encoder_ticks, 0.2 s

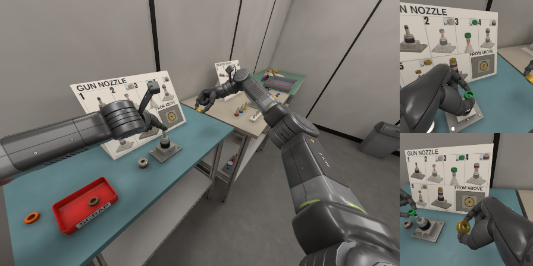R joints 101 49 -72 44 124 -80 -8, 634 -349 156, -20 64 -75, 95 30 0, 15, tips 14 25 124, 15 65 125, 7 45 62, -10 43 56, -22 42 51. L joints 104 10 -85 90 48 -64 120, 589 -153 141, 18 -67 -72, -97 -25 0, 8, tips 15 -29 124, 16 -59 125, 6 -45 62, -11 -43 56, -22 -42 51. Torso joints 188. Base. Camera 153 -49 436, 68 -44 -59, -49 -87 8
3194,2604,1234,2544,3462,1139,1958,15,14,25,124,15,65,125,7,45,62,-10,43,56,-22,42,51,3229,2157,1081,3070,2596,1319,3412,8,15,-29,124,16,-59,125,6,-45,62,-11,-43,56,-22,-42,51,188,0,0,2048

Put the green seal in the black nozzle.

3194,2604,1234,2544,3462,1138,1959,0,16,40,121,17,52,121,7,45,63,-10,43,55,-21,41,51,3220,2156,1076,3072,2582,1328,3424,0,17,-45,119,18,-44,119,6,-45,62,-10,-42,56,-22,-42,51,188,0,0,2048
